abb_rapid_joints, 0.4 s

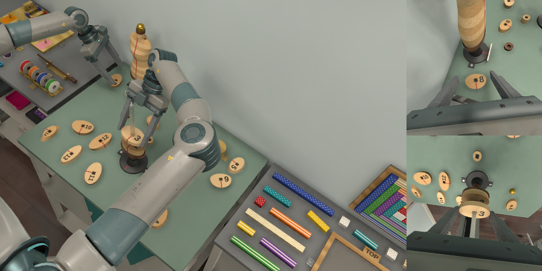R joints 101 7 -107 71 -48 96 58, 558 8 172, -52 -1 -85, 1 -100 0, 87. L joints 75 43 -75 60 -77 69 -55, 787 319 56, 20 -47 -86, -92 -40 0, 90. Torso joints 660. Base. Camera 51 -503 1199, 52 27 -81, 60 -79 13
T_ROB_R: MoveAbsJ [101.3,7.5,-107.1,70.6,-47.6,95.7,58.2], vmax, fine, tool0;
T_ROB_R: g_MoveTo 87.5;
T_ROB_L: MoveAbsJ [75.3,42.5,-75.3,60.5,-76.8,69.3,-54.8], vmax, fine, tool0;
T_ROB_L: g_MoveTo 89.8;
Set_torso [659.7];
Set_base [0.0,0.0,0.0];

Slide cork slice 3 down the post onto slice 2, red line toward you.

T_ROB_R: MoveAbsJ [99.0,7.7,-107.9,71.4,-49.6,93.0,57.7], vmax, fine, tool0;
T_ROB_R: g_MoveTo 104.5;
Set_base [-0.1,-0.1,0.0];
